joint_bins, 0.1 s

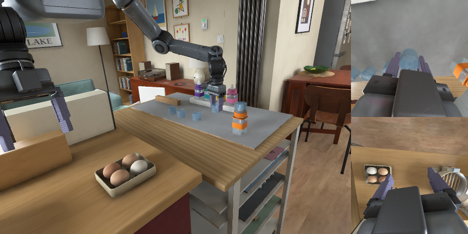R joints -12 -8 20 130 -12 -97 -10, 385 -342 279, 33 -9 -94, -2 -100 9, 94. L joints 13 35 -4 62 -71 -53 121, 427 460 76, 0 0 -100, 86 -50 0, 48. Torso joints 715. Base. Camera 805 -491 436, -52 77 -37, 84 53 -7

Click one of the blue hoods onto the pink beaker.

128 128 128 128 128 128 128 255 132 133 133 124 120 129 130 105 128 128 128 128
